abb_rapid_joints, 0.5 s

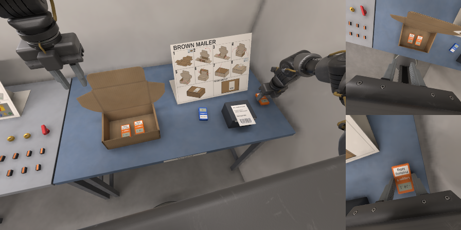R joints 76 51 -121 48 -40 14 -76, 566 -634 849, 20 -7 -98, -9 -100 5, 43. L joints 128 20 -115 106 -70 31 -6, 499 160 1213, 0 0 -100, 1 -100 0, 34. Torso joints 843. Base. Head -14 55. Camera 121 -18 1528, 55 -14 -82, -24 -97 0
T_ROB_R: MoveAbsJ [76.0,51.2,-120.7,47.9,-39.7,13.7,-76.2], vmax, fine, tool0;
T_ROB_R: g_MoveTo 43.3;
T_ROB_L: MoveAbsJ [127.8,20.2,-115.3,106.2,-69.6,30.6,-6.1], vmax, fine, tool0;
T_ROB_L: g_MoveTo 34.5;
Set_torso [843.5];
Set_base [0.0,0.0,0.0];
Set_head [-14.1,55.4];

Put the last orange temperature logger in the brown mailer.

T_ROB_R: MoveAbsJ [90.4,57.6,-118.2,80.5,-53.3,-3.7,-61.3], vmax, fine, tool0;
T_ROB_R: g_MoveTo 37.4;
T_ROB_L: MoveAbsJ [127.5,20.0,-115.4,105.9,-69.5,30.5,-6.2], vmax, fine, tool0;
Set_torso [845.1];
Set_base [0.1,0.0,0.0];
